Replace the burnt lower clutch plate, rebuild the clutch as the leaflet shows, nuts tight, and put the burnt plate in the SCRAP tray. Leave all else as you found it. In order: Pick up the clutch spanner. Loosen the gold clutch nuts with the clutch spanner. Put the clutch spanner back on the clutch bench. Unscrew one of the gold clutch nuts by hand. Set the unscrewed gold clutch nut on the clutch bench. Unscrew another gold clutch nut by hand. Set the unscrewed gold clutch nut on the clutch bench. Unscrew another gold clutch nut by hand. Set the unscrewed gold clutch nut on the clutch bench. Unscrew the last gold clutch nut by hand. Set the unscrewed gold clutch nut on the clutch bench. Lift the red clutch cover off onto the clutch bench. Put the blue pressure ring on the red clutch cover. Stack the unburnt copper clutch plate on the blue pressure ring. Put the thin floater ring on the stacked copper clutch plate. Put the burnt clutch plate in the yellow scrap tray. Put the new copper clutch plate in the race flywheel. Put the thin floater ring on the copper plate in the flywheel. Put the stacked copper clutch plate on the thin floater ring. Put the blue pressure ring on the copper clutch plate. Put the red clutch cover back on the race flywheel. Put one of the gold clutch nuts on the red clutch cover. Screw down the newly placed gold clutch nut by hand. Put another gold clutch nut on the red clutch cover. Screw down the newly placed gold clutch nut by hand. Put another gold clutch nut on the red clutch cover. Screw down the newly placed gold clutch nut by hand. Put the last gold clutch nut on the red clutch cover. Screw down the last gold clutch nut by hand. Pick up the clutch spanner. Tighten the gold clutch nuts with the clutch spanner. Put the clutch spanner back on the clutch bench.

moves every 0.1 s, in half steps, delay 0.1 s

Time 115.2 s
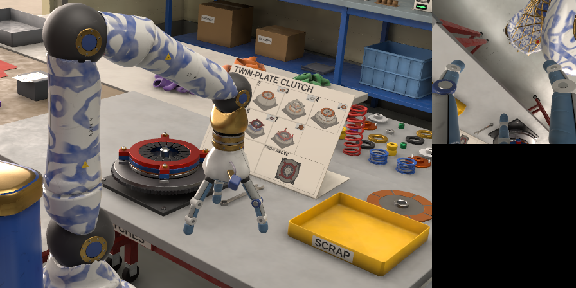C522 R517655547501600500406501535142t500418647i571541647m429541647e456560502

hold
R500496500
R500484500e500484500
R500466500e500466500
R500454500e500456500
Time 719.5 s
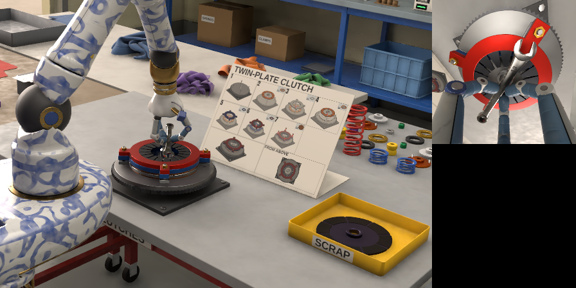C522 R479671677505599512400505496012t500482631i507506631m488507630e459551614

hold
hold
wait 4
R497502497
R495504497
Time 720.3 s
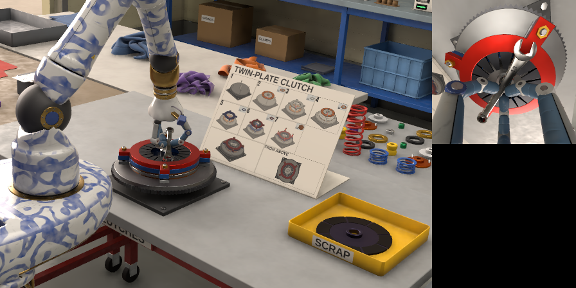C522 R479673677505599512400505497012t500482631i507506631m488507630e460552616

R493504495500498497500
R492504494
R492504494
R492504494
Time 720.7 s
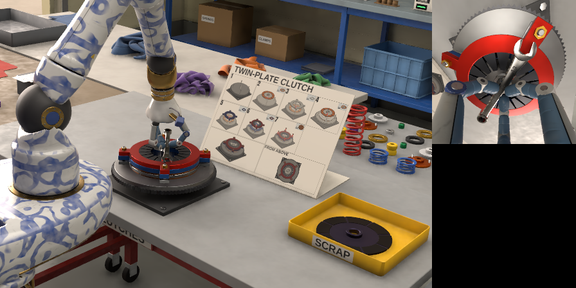C522 R477674676506599512400507496012t500482631i507506631m488507630e459552616

R492506494500500497500
R492506494
R492504494
R496502493
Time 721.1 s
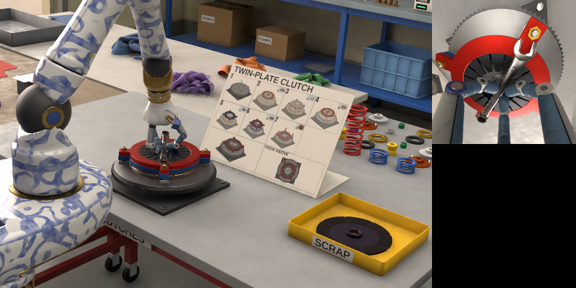C522 R476676675507599512400508496012t500482631i507506631m488507630e458551617

R499500490
R504500489
R504500489499498498500
R504500489
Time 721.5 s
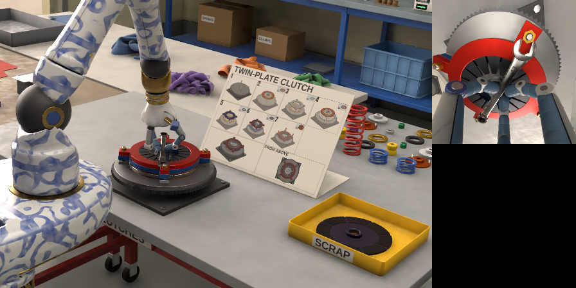C522 R475676673507599512400508496011t500482632i507506631m488507630e457551616

R504498489500500500500
R504498489
R504500489
R505500490
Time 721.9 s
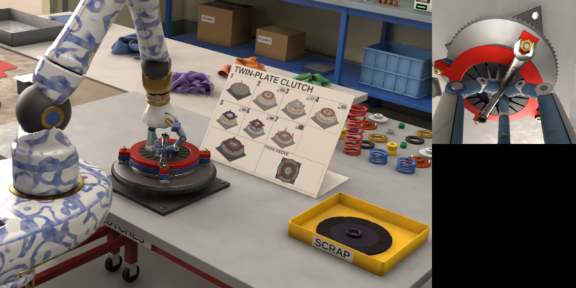C522 R476676671508599512400508495011t500482632i507506631m488507630e457550615

R503500492
R500498500
hold
Rt500504499i499496498m502498499
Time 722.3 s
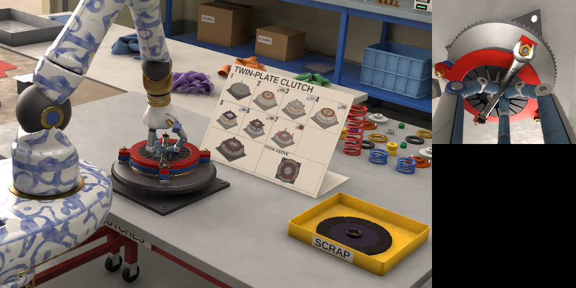C522 R477676670508599512400508495011t500482631i505506630m488507630e457550614

R500500500
hold
hold
R507500502500512500500
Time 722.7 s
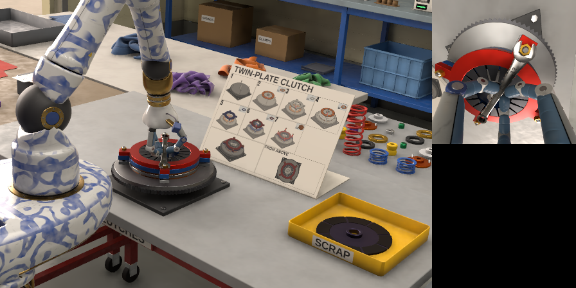C522 R477676670508599512400508495010t500483632i506507631m488508630e457550614

R515500502500526500500
R521500503500532500500
R523500501500534500500
R521500500500534500500
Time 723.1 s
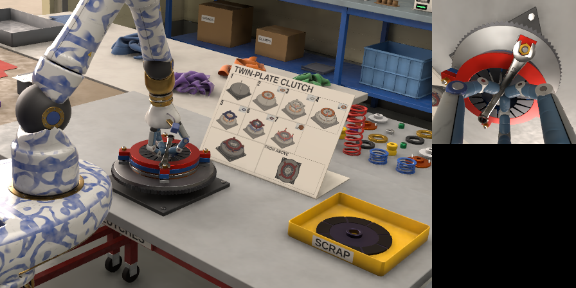C522 R479676670509599511401508510011t500483632i506507631m489508631e457550616

R523500499500534500500
R524500497500532500500t500504499i497494498m502496499
R526500496500532500500
R526500493500532500500
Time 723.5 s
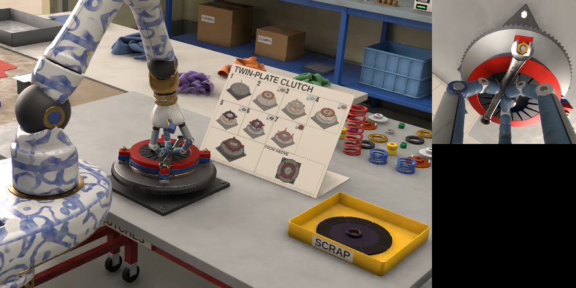C522 R483676670511599509406508533011t500484632i506508631m489510631e456551618

R527502492500534500500
R528502489500534500500t500504498i496493497m502494498
R528502489499532498500
R521502490499520498500
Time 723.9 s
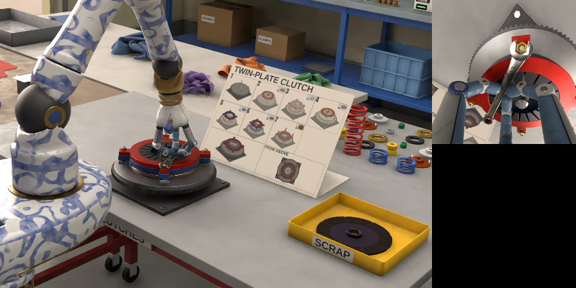C522 R486676669513599506416508554011t500485632i506509632m490511631e455551619

R515502492500508500500i495492496
Ri496492497m501492498
Rt500502499
hold
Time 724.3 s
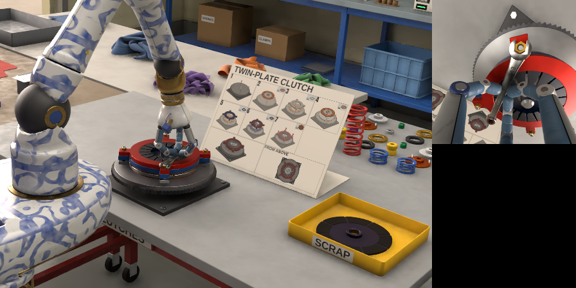C522 R488676668514599505421508561012t500487632i507510633m491513632e455551620

R509504495498496501500
R507504496497490505500
R503506497496484511500
R499508498495478512500t500503498i495491496m502491497
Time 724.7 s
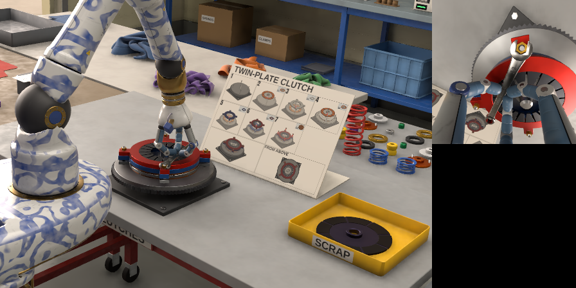C522 R487676668511599504418507557012t500486632i506510633m490513632e456552619

R494508500495474512500
R493506501495476512500
R493504501496482511500
R494504500498488507500t500504498i496494496
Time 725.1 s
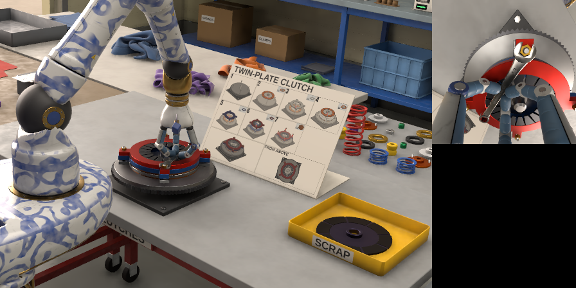C522 R486677669502600501410501543010t500485632i504508633m489510632e461554618

R497502500498494504500t500501499i501497498m501497498
R497500500t500495500i510502499m494501499
R497500500500500500500t500491502i516506500m490503500
Rt500490502i516506500m490504501
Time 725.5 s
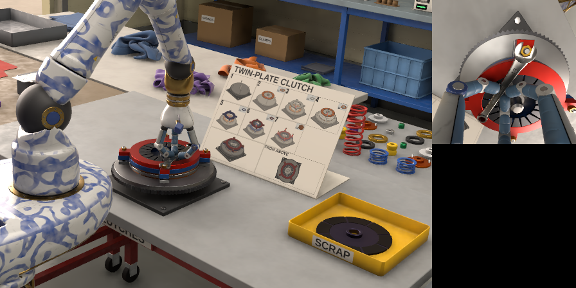C522 R485678669500600500408500539015t500482632i509509632m486509632e463555618

Rt500494500i511503501
Rt500498499i505500500
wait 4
R500502503500498500500
R501504507
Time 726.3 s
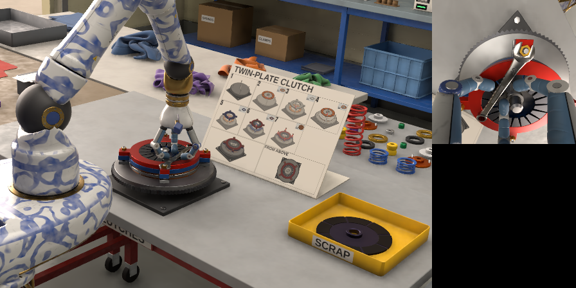C522 R485678669500600500408500539035t500474633i522512632m478513633e463555618

R501506507500498500500
R501504502t500504500i498499500m503498500
R500502500t500506500i496498500m505497500
hold
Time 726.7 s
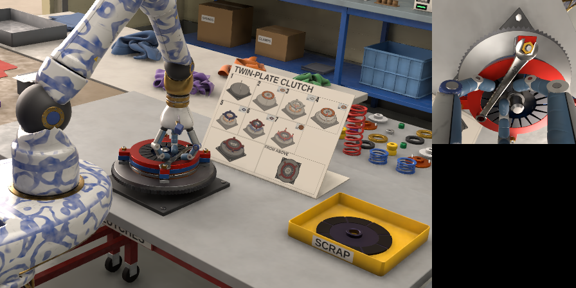C522 R485679670500600500408500538033t500476632i522512632m478512633e464556619

Rt500504500i496498500m505497499
Ri496498500m501500499
Rt500503500i496498500
R502504499t500503500i496498500m499500500
